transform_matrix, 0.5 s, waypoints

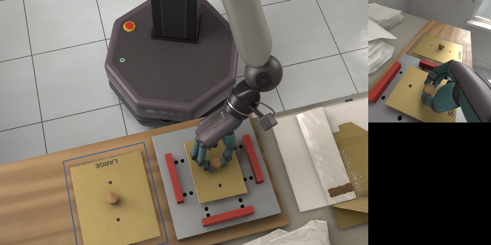R 637 198 81, 41 17 -90, 37 -93 0, 18, tips 16 34 124, 23 66 124, 4 67 123, -10 40 66, -22 39 60. Camera 977 164 1094, -39 -5 -92, -13 99 0
matrix: 0.834 0.374 0.406 0.637 0.335 -0.927 0.165 0.198 0.439 -0.001 -0.899 0.081; gripper: 0.018; thumb: 0.016 0.034 0.124; index: 0.023 0.066 0.124; middle: 0.004 0.067 0.123; ring: -0.010 0.040 0.066; little: -0.022 0.039 0.060

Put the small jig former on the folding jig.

matrix: 0.833 0.374 0.406 0.637 0.335 -0.927 0.167 0.196 0.439 -0.002 -0.898 0.077; gripper: 0.003; thumb: 0.016 0.052 0.118; index: 0.022 0.059 0.122; middle: 0.005 0.060 0.120; little: -0.021 0.039 0.059
